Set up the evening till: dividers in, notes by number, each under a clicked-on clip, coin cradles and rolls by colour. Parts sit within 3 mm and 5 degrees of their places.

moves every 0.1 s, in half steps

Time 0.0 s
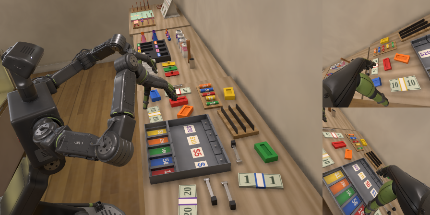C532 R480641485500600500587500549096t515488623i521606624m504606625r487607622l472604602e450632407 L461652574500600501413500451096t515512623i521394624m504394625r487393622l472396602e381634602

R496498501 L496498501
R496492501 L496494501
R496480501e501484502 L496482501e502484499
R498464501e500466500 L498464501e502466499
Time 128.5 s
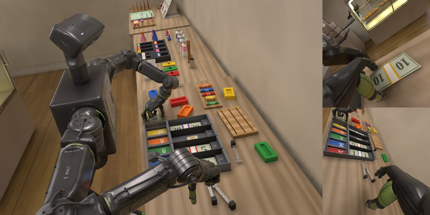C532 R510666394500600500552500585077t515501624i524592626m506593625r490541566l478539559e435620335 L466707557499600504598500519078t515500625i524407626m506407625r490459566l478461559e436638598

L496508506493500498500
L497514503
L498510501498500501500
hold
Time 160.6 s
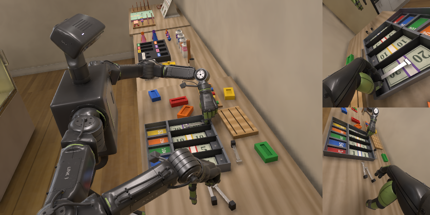C532 R511666394500600500552500585077t515501624i524592626m506593625r490541566l478539559e434620335 L531702530499600498487502599005t517468624i519441626m507455562r490457556l478458551e463650582

L494490502t499489497i498511496
L497488503t501490497i502509497
Lt501492498i501508498
Lt501494499m500500501r500500501l500500501
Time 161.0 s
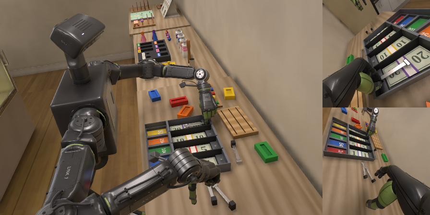C532 R511666394500600500552500585077t515501624i524592626m506593625r490541566l478539559e434620335 L531702530499600498488501599006t515468624i516439626m507455562r490457556l478458551e462650582

Li501508498m500500502r500501501
Lt501495499r500501502l501501502
Li501507498m499500503
L498496501t501496499r500501502l501501502
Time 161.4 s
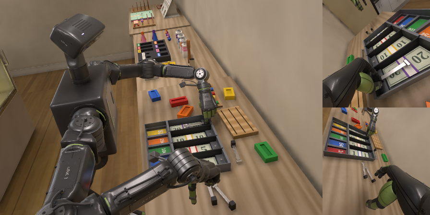C532 R510666394500600500552500585077t515501624i524592626m506593625r490541566l478539559e434620335 L531701530499600498488501599006t516468625i515439626m506456565r490458558l479459552e462649582

hold
L498496501t500496499m500500502
Lt500497499i501505499m500500501
Lt500499500i500502500
Lt500501500i500499500m500500499
Lt500503500i499497500
Lt500505500i499495500
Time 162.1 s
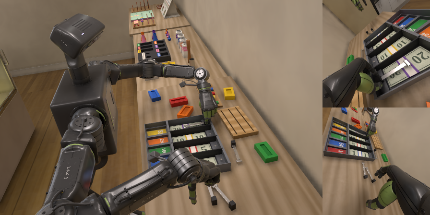C532 R510666394500600500552500585077t515501624i524592626m506593625r490541566l478539559e434620335 L531701530499600498488502599008t516470625i515438626m506456566r490458559l479460554e462649582

Lt500506499i500493499m500501503r500500502l500500502
Lt500503499i500496499m500501505r500501505l500502503
Lm500500505l501502503
Lt500499500m500500505r500501504l501501503
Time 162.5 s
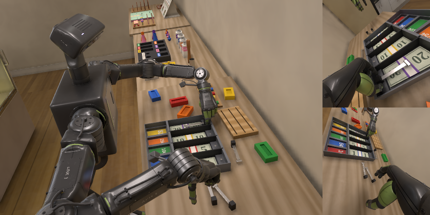C532 R510666394500600500552500585077t515501624i524592626m506593625r490541566l478539559e434620335 L531701530499600498488502599015t515475624i515432625m506457570r490459563l479461556e462649582

Lm500500502
Li500501500m500500502r500500502
Lm500500502l500500501
Ll500500501
L498496501
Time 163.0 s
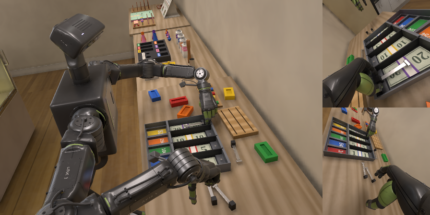C532 R510666394500600500552500585077t515501624i524592626m506593625r490541566l478539559e434620335 L531701530499600498488501599014t516474624i515432625m506457574r490460566l479461559e462649582

L498482501
L498464501t500501500i500499500
L498438501
L501424497500496500500e507466508
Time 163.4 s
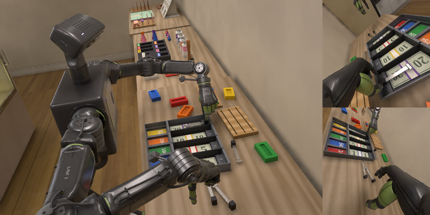C532 R510666394500600500552500585077t515501624i524592626m506593625r490541566l478539559e434620335 L531691530500600498487501599015t515475624i515432625m506457574r490460566l479461559e463647583

L508436487500484500500
L514460474500472500500
L518484468500464500500
L519498465500462500500
